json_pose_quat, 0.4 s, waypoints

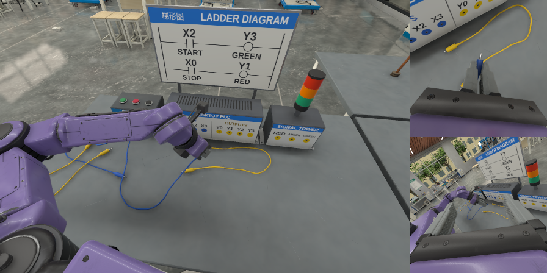R 341 -272 1169, 42 91 -7, 84 -42 -34, 94. L 446 145 899, 42 -22 -88, -46 -89 0, 11. Base. Head 20 48. Camera 124 26 1352, 63 22 -75, 33 -94 0
{"right": {"position": [0.341, -0.272, 1.169], "rotation": [0.461, -0.675, -0.282, -0.503], "gripper": 0.094}, "left": {"position": [0.446, 0.145, 0.899], "rotation": [0.059, 0.942, -0.231, 0.238], "gripper": 0.011}, "base": [0.000, 0.000, 0.000], "head": [0.341, 0.845]}

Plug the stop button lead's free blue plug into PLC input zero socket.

{"left": {"position": [0.484, 0.263, 0.886], "rotation": [-0.002, 0.970, 0.010, 0.244], "gripper": 0.000}}
